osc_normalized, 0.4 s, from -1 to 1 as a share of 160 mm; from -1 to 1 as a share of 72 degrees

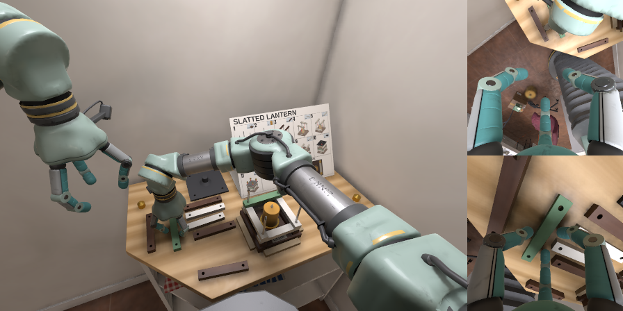R 524 4 26, 0 0 -100, -1 -100 0, 44, tips 0 -30 147, 26 15 146, -26 15 147. L 451 110 316, 0 0 -100, 0 -100 0, 63, tips 0 40 147, 35 -20 147, -34 -20 147. Base. Camera 108 -30 602, 74 -29 -61, -36 -93 0

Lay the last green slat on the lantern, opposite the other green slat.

[-0.002, 0.000, -0.044, 0.000, 0.000, 0.000, 0.38, 0.000, 0.000, 0.000, 0.000, 0.000, 0.000, 0.000, 0.000, 0.000, 0.000, 0.000, 0.000, 0.000, 0.000, 0.000, 0.10, 0.000, 0.000, 0.000, 0.000, 0.000, 0.000, 0.000, 0.000, 0.000, 0.000, 0.000, 0.000]
